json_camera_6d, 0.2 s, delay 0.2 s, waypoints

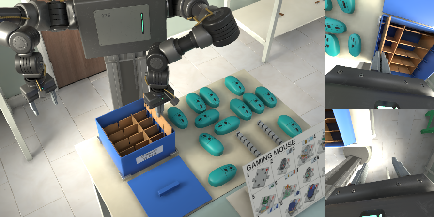R -433 -8 1350, 2 68 73, -74 50 -45, 68. L -12 19 1465, 2 67 74, -86 39 -34, 2. Base. Camera 2078, -2 -68 -73
{"right": {"position": [-0.433, -0.008, 1.350], "rotation": [0.670, 0.532, -0.517, -0.742, 0.501, -0.445], "gripper": 0.068}, "left": {"position": [-0.012, 0.019, 1.465], "rotation": [0.516, 0.629, -0.582, -0.856, 0.392, -0.336], "gripper": 0.002}, "base": [0.000, 0.000, 0.000]}

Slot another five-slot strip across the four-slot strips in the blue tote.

{"right": {"position": [-0.434, -0.008, 1.350], "rotation": [0.676, 0.529, -0.513, -0.737, 0.505, -0.450], "gripper": 0.068}, "left": {"position": [-0.011, 0.046, 1.494], "rotation": [0.520, 0.624, -0.583, -0.852, 0.426, -0.303], "gripper": 0.005}, "base": [0.000, 0.000, 0.000]}
